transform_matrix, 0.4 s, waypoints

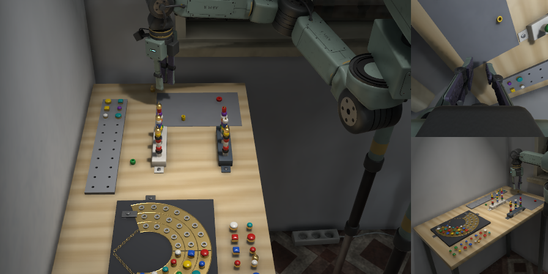R 715 -290 880, -1 0 -100, 51 86 0, 27. Camera 652 953 1731, -4 -76 -65, -100 3 2
matrix: -0.859 0.512 -0.006 0.715 0.512 0.859 0.004 -0.290 0.007 0.000 -1.000 0.880; gripper: 0.027

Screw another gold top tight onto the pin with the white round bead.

matrix: -0.977 0.212 0.002 0.752 0.212 0.977 -0.003 -0.349 -0.003 -0.003 -1.000 0.850
